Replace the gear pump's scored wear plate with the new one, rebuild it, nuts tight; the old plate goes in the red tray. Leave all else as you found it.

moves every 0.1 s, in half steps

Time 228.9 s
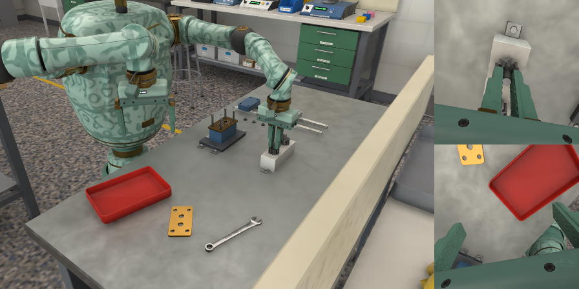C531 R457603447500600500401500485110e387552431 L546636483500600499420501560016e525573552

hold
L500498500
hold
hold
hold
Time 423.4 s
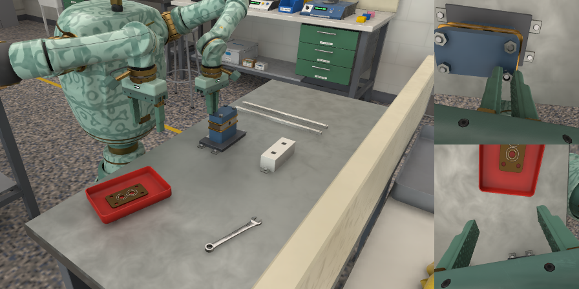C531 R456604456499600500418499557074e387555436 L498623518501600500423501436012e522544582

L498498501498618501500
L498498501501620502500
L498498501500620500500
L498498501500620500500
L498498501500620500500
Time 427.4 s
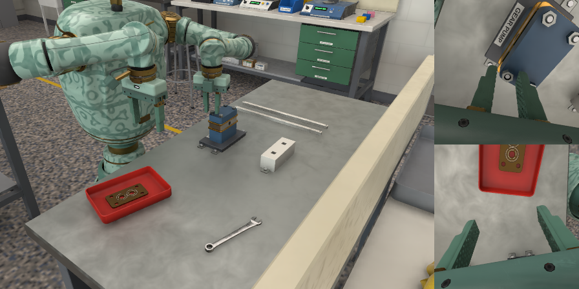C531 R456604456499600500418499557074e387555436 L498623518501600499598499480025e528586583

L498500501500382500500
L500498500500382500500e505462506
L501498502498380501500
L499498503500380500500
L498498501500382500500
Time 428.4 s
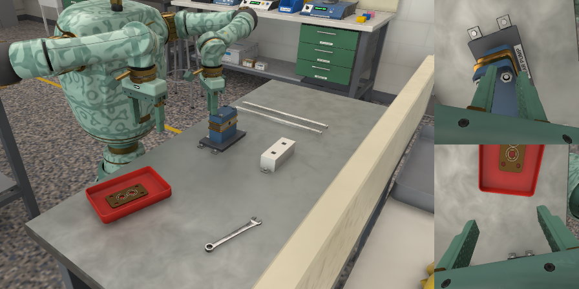C531 R456604456499600500418499557074e387555436 L498623518501600499455501589025e528561584

L498500501500380500500e494464501
L498498501500380500500
L498498501500382500500
L500498500500382500500
L500498500500382500500
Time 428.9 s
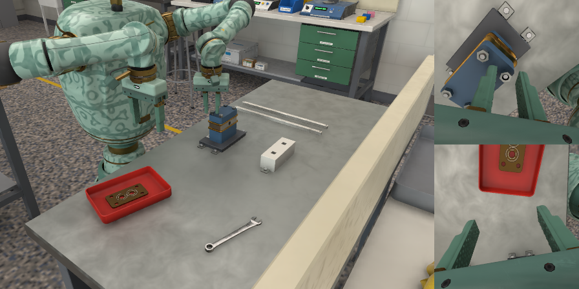C531 R456604456499600500418499557074e387555436 L498623518501600500400501499025e525551583

L498498501500380500500
L499498503500380500500
L499498503500380500500
L500498500500382500500
L500498500500382500500
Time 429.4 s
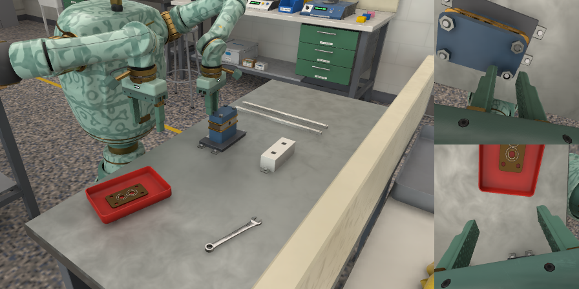C531 R456604456499600500418499557074e387555436 L498623518500600500458500409025e519539580

L500498500499380498500
L498498501499388498475
L498498501500430500500
hold
hold
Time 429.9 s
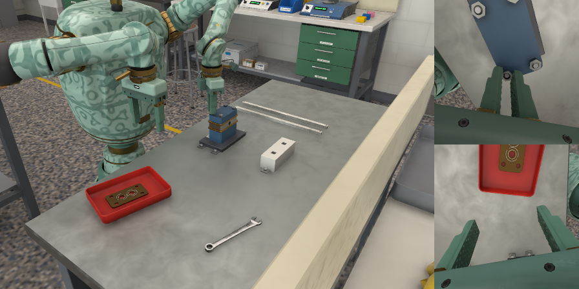C531 R456604456499600500418499557074e387555436 L498623518500600500532500405012e512530578

L499500503500510500500
L499500503500550500500
L498500501500594500500
L498500501500616500500
L498500501499620503500
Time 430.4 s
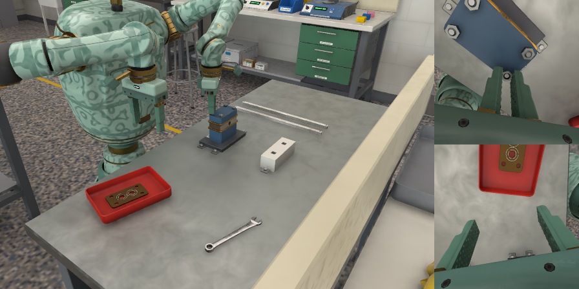C531 R456604456499600500418499557074e387555436 L498623518501600500474500403012e518537580

L498500501499620503500
L498500501500620500500
L497500499500620500500
L497500499500620500500
L497500499498620501500
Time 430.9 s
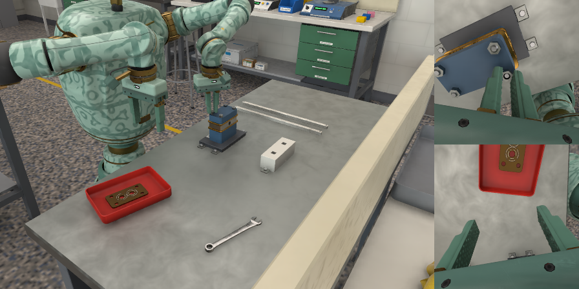C531 R456604456499600500418499557074e387555436 L498623519501600500402501482012e525550583

L497500499499618503500
L497500499500618500500
L497500499500620500500
L497500499500620500500
L496500500498620501500
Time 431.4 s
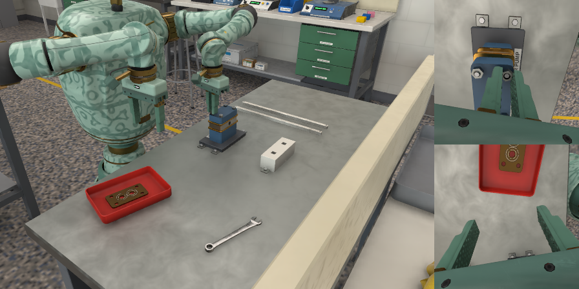C531 R456604456499600500418499557074e387555436 L498623518501600500440501580012e528561584

L496500500498620501500
L496500500500620500500
L496500500500620500500
L496500500500620500500
L496500502501620502500
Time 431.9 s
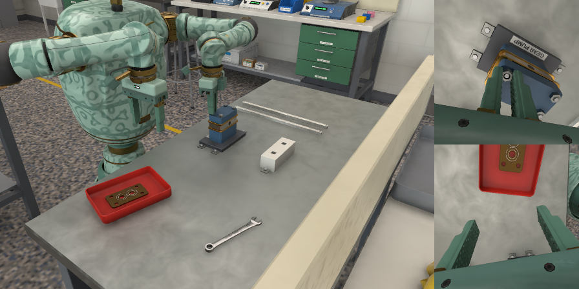C531 R456604456499600500418499557074e387555436 L498623518501600499547501588012e529573584

L496500502501620502500
L496500502500620500500
L496500502500620500500
L496500502500620500500e492548493
L497500504500620500500
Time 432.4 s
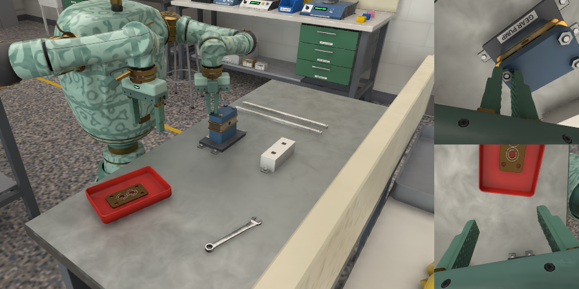C531 R456604455499600500418499557074e387555436 L498623518501600499600499496012e528584583

L497500504500620500500
L497500504502620499500
L499500503502620499500e485542490
L499500503501612502500
L499500503501570502500
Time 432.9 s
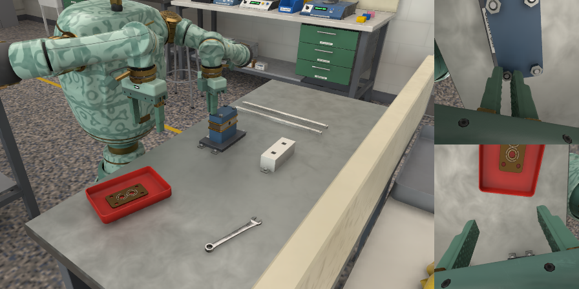C531 R455604455499600500418499557074e387555436 L498623518500600499542499409012e525595581

L499500503500524500500
hold
hold
L499500503500498500513
L499500503500488500500
L499500503500446500500
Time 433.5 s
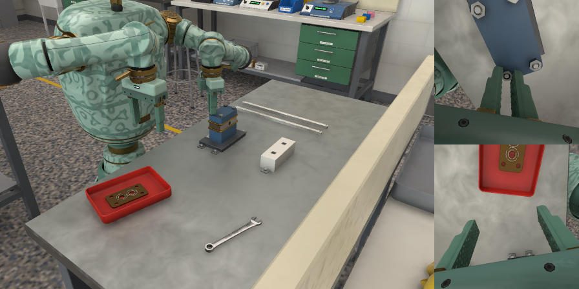C531 R456604456499600500418499557074e387555436 L498623518500600499534499406012e524596581

L499500503500402500500e512470505
L499500503500382500500
L500500500500378500500
L500498500500380500500
L498498501500382500500e507460505
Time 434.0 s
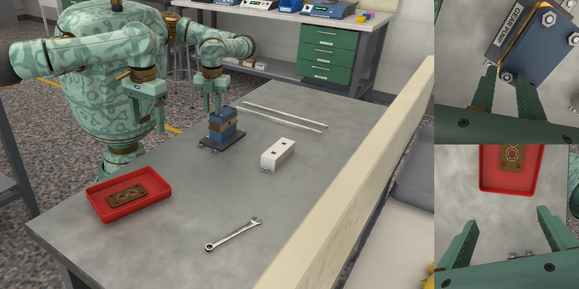C531 R456604456499600500418499557074e387555436 L498624518501600499598499480025e528585583

L498498501500380500500
L500498500498380501500
L500498500498382501500
L498500501500382500500
L498500501500380500500
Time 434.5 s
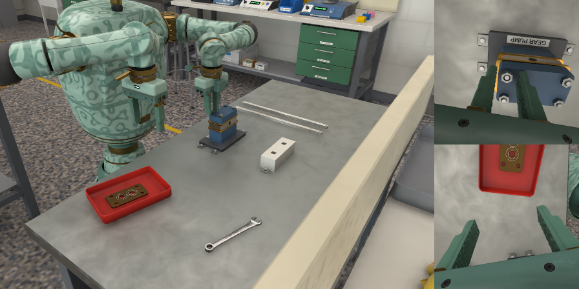C531 R456604456499600500418499557074e387555436 L498624518501600499561500579025e529574584

L498498501500380500500e499460503
L500498500500382500500
L500498500500382500500
L498498501500380500500
L498498501500380500500
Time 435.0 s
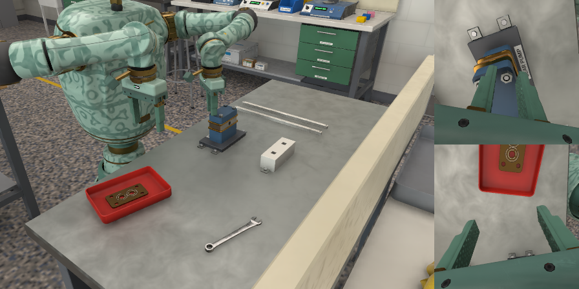C531 R456604456499600500418499557074e387555436 L498624518501600499455501589025e528562584

L498498501500382500500
L498498501498382501500
L500498500498380501500
L501498502501380502500
L499498503501382502500
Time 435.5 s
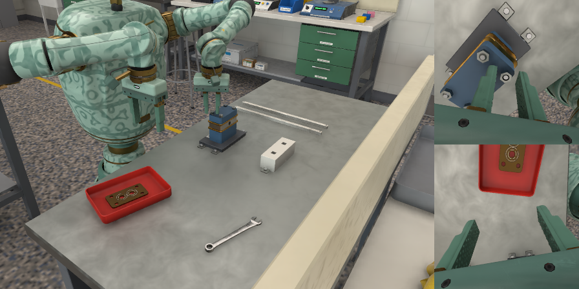C531 R456604456499600500418499557074e387555436 L498624518501600499400501498025e525550583

L498500501500382500500
L498500501500380500500
L500498500500380500500
L500498500500380500500
L498498501500382500500
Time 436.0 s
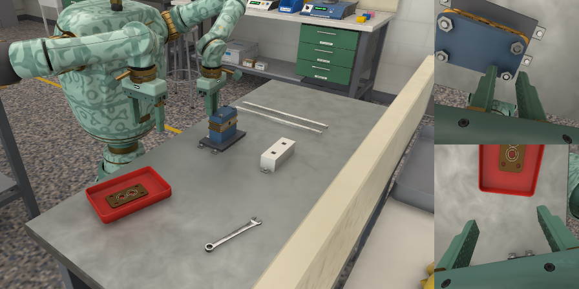C531 R456604456499600500418499557074e387555436 L498624518500600499458500409025e519539580

L498498501500382500500
L499498503500390500475
L501498502500430500500
hold
hold
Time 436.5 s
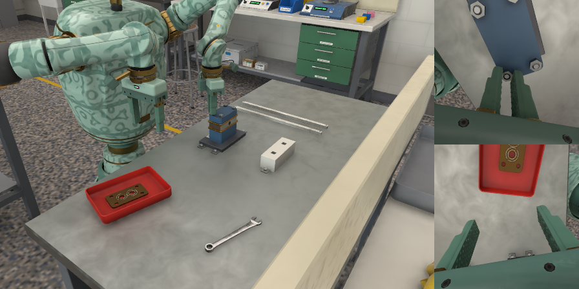C531 R455604456499600500418499557074e387555436 L498624518500600499532499405013e513531578

L499498503500508500500
L499498503500550500500
L499500503500596500500
L498500501500616500500
L498500501500620500500
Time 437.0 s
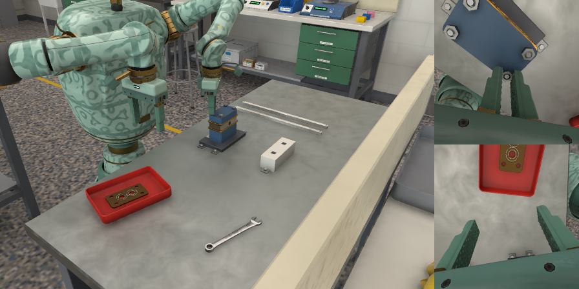C531 R456604456499600500418499557074e387555436 L498624518501600500474500403012e518537580

L500500500500620500500
L500500500500618500500
L499500498500618500500
L497500499500620500500
L497500499498620501500
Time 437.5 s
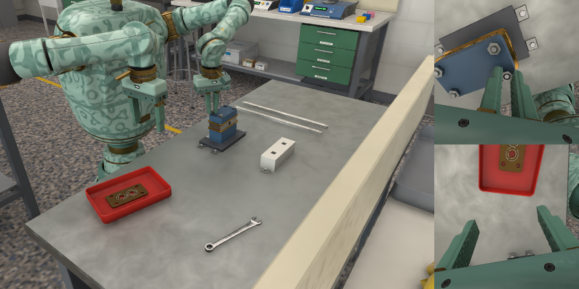C531 R456604456499600500418499557074e387555436 L498624519501600500402501481012e525550583

L497500499499620503500
L497500499501620502500
L497500499500620500500
L497500499498620501500
L496500500498620501500
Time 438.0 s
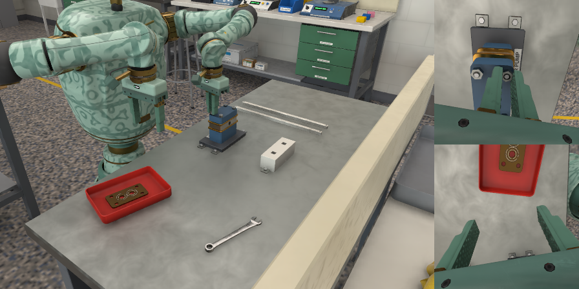C531 R456604456499600500418499557074e387555436 L498624518501600500441501580012e528562584

L496500500500620500500
L496500500500620500500
L496500500500620500500
L496500500500620500500
L496500500501620502500
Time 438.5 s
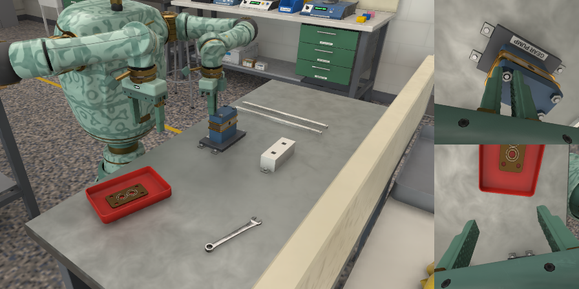C531 R456604456499600500418499557074e387555436 L498624518501600499547500588012e529573584

L496500502501620502500
L496500502500620500500e498548496
L496500502500620500500
L496500502500620500500
L497500504501618502500
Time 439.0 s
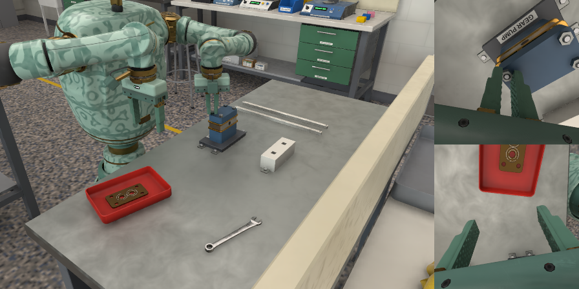C531 R456604455499600500418499557074e387555436 L498624518501600499600499496012e528584583

L497500504501618502500e488546495
L497500504500620500500
L499500503500620500500
L499500503500612500500
L499500503500570500500
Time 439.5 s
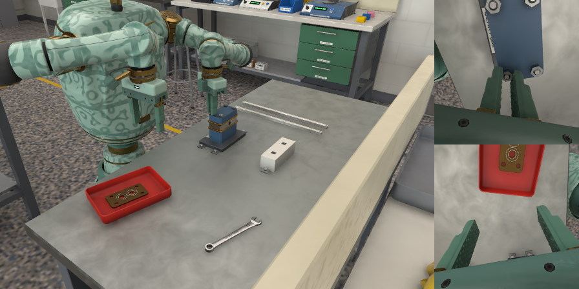C531 R455604455499600500418499557074e387555436 L498624518501600499542499409012e525595581

hold
L499500503500504500500
hold
hold
L499500503502496499513
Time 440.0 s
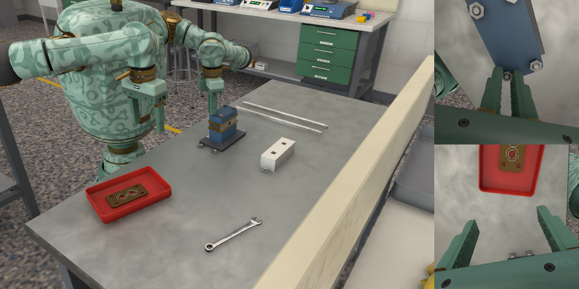C531 R456604456499600500418499557074e387555436 L498624518500600499531499405012e525596581

L499500503502486499500e499500498
L498498501500446500500
L498498501500404500500
L500498500500384500500
L500498500498382501500e511462508
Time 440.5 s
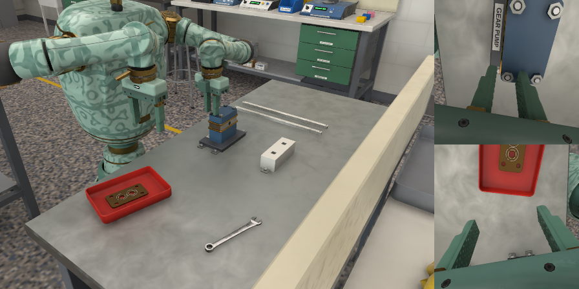C531 R456604456499600500418499557074e387555436 L498624518501600500580499440025e526590582

L500498500498380501500
L498500501500380500500
L500500500500380500500
L500498500500382500500e507462505
L498498501500382500500
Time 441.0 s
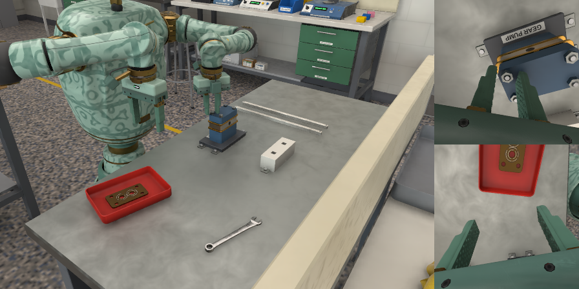C531 R456604456499600500418499557074e387555436 L498624518501600499589500546025e529579584

L498498501500382500500
L500498500500380500500
L498498501498380501500
L499498503500380500500
L499498503500382500500
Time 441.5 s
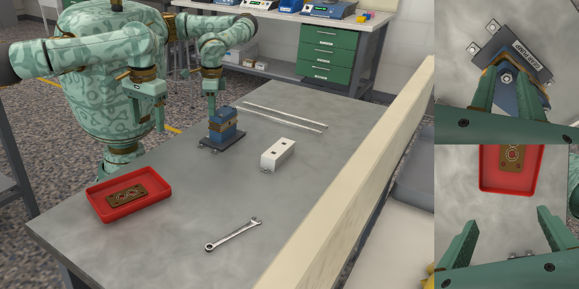C531 R456604456499600500418499557074e387555436 L498624518501600499498501600025e529567584

L500498500500382500500e495464498
L498498501500380500500
L498500501500380500500
L498500501500382500500
L500498500500382500500
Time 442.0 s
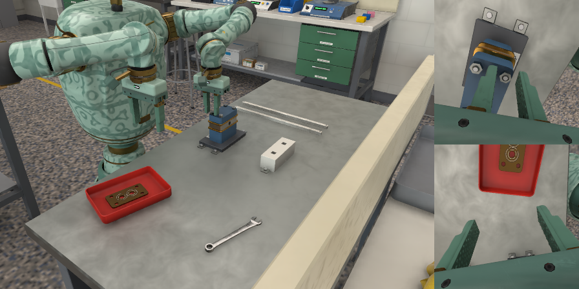C531 R456604456499600500418499557074e387555436 L498624518501600499409501542025e527556583

L500498500500380500500
L498498501500380500500
L498498501500382500500
L498498501500382500500
L500498500498380501500
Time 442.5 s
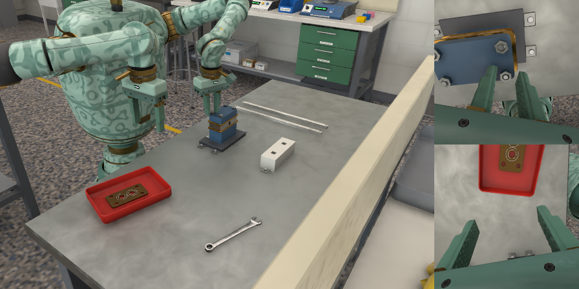C531 R456604456499600500418499557074e387555436 L498624518501600500422501437025e522544581

L501498502498380501500
L499500503500382500500
L498500501500382500500
L498498501500388500475
L500498500500430500500
